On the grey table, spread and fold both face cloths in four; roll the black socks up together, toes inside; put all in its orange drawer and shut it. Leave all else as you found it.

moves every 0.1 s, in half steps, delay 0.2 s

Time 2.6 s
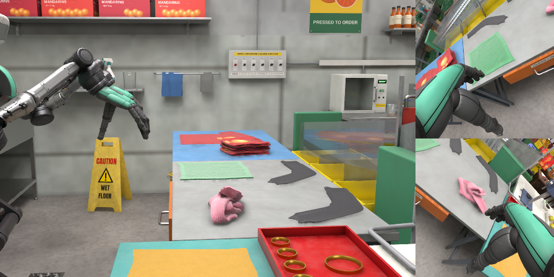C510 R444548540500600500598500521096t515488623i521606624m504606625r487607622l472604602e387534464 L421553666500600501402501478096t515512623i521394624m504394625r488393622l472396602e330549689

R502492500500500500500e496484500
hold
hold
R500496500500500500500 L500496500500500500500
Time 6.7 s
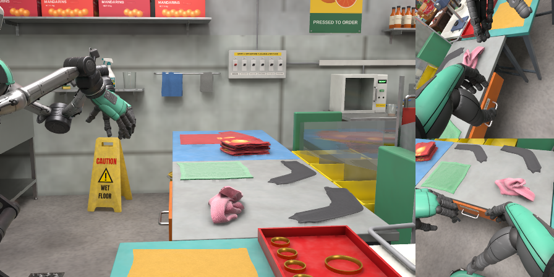C510 R428542566463565567592536517096t515488623i521606624m504606625r487607622l472604602e381530460 L428557597500600500421500561045t515483624i521423626m504423625r488422622l473420609e358553663

R483428539573534585500e481502486
R502420526574538593500e479502484
R523418510573542601500e479500484
R545422490573542609500e479500484
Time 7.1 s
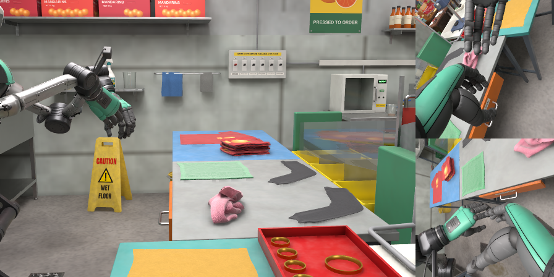C510 R423528575461507592569568524096t515488623i521606624m504606625r487607622l472604602e378530458 L428557597500600500421500561045t515483624i521423626m504423625r488422622l473420609e358553663

R565428472574542613500e479498484
R580434453574544615500
R590444438576542615500
R591456426578540613500
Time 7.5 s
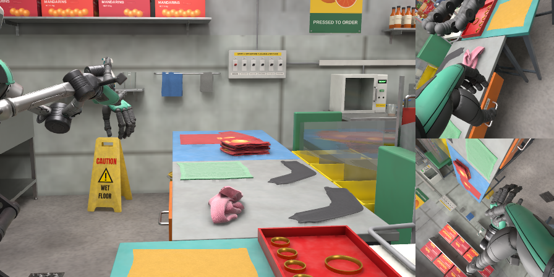C510 R438507571520441578510581558096t515488623i521606624m504606625r487607622l472604602e373529454 L428557597500600500421500561045t515483624i521423626m504423625r488422622l473420609e358553663

R588476417578538613500
R580496413578536611500
R568518414579534607500
R553530418577534603500
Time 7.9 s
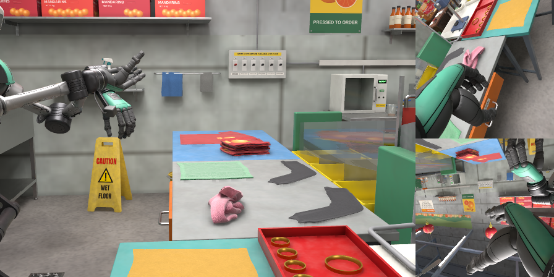C510 R459502552584455531482531593096t515488623i521606624m504606625r487607622l472604602e369527451 L428557597500600500421500561045t515483624i521423626m504423625r488422622l473420609e358553663

R535534425576532597500
R518530433574532591500
R503530444573530585500
R492530455567530578500
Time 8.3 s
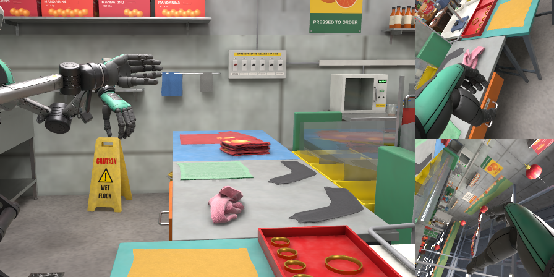C510 R468511535599517500505469595096t515488623i521606624m504606625r487607622l472604602e366523449 L428557597500600500421500561045t515483624i521423626m504423625r488422622l473420609e358553663

R483540460562530576500
R475560460552534575500
R468588449539538576500
R461608440528540575500
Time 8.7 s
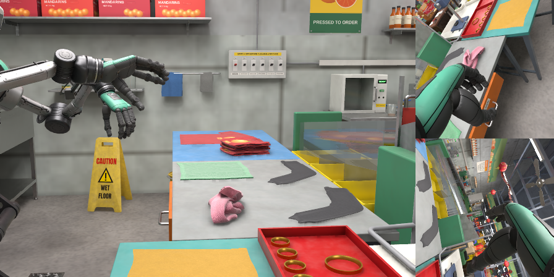C510 R465523526573568500550447568096t515488623i521606624m504606625r487607622l472604602e362520447 L428557597500600500421500561045t515483624i521423626m504423625r488422622l473420609e358553663

R453610438520542572500
R449600443514540566500
R448580451509534555500
R451562460506528545500
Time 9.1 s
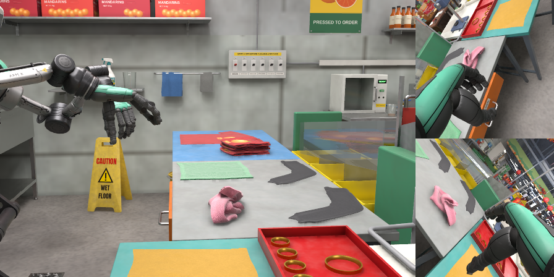C510 R454546513530596499588473540096t515488623i521606624m504606625r487607622l472604602e358516445 L428557597500600500421500561045t515483624i521423626m504423625r488422622l473420609e358553663

R459544468505524535500
R470530479502516524500
R481518488501510516500
hold
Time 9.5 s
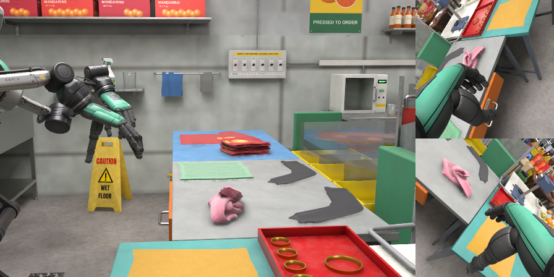C510 R445556507505600500597495524096t515488623i521606624m504606625r487607622l472604602e355514444 L428557597500600500421500561045t515483624i521423626m504423625r488422622l473420609e358553663

hold
hold
hold
hold
B502501500
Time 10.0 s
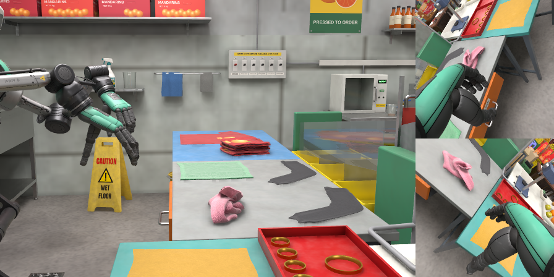C510 R443558506500600500598500522096t515488623i521606624m504606625r487607622l472604602e355514444 L428557597500600500421500561045t515483624i521423626m504423625r488422622l473420609e358553663

B506503499
B511505497
B516508496
B520510495
L502502502 B525512494
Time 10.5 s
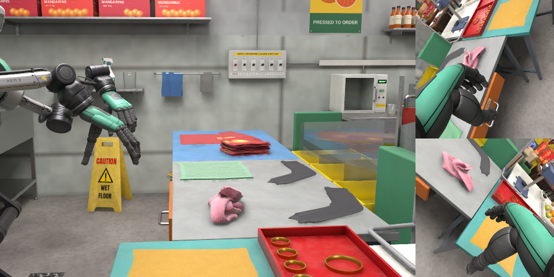C510 R444557507500600500598500521096t515488623i521606624m504606625r487607622l472604602e357514446 L429557598500600500421500561045t515483624i521423626m504423625r488422622l473420609e361553664

B529514493
B532516493
B535517492
B539518491
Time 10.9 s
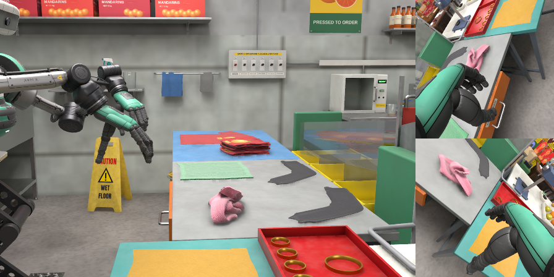C510 R452558511500600500598500520096t515488623i521606624m504606625r487607622l472604602e364514452 L439557603500600500422500562045t515483624i521423626m504423625r488422622l473420609e371553670

B541519490
B543520490
B544521490
B545522490
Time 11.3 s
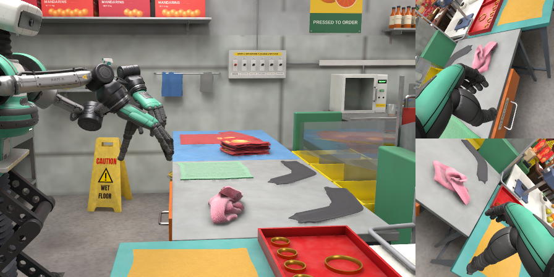C510 R465558519500600500599500517096t515488623i521606624m504606625r487607622l472604602e374514461 L454557611500600500423500564045t515483624i521423626m504423625r488422622l473420609e388553680

B544522490
B544521490
B543520490
B542520490
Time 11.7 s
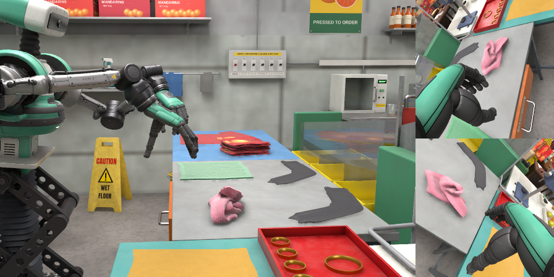C510 R480558527500600500599500514096t515488623i521606624m504606625r487607622l472604602e388514472 L472557619500600500425500567045t515483624i521423626m504423625r488422622l473420609e407553690

B539519490
B537518491
B533516492
B530514493
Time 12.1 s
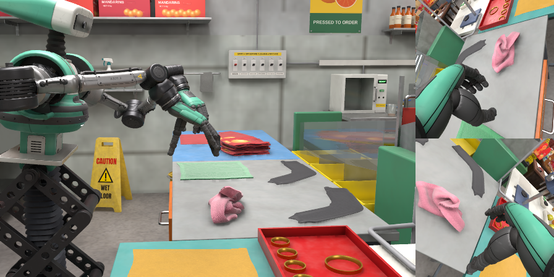C510 R496558535500600500599500511096t515488623i521606624m504606625r487607622l472604602e403514484 L491558627500600500428500569045t515483624i521423626m504423625r488422622l473420609e431553701

B526512494
B522511495
B517508496
B512506497
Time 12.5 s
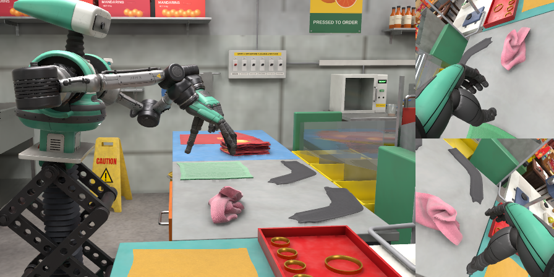C510 R506558539500600500600500509096t515488623i521606624m504606625r487607622l472604602e412514490 L502557632500600500429500570045t515483624i521423626m504423625r488422622l473420609e443553706

R496498498 B507504499
hold
hold
hold
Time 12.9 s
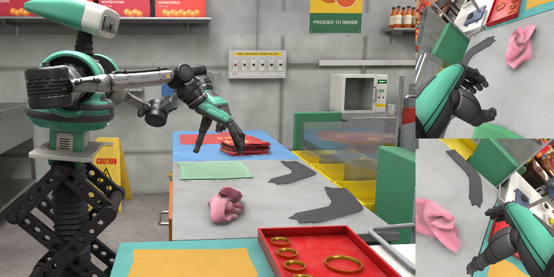C510 R510558541500600500600500508096t515488623i521606624m504606625r487607622l472604602e414514492 L507557634500600500429500571045t515483624i521423626m504423625r488422622l473420609e447553708

hold
hold
hold
E502512
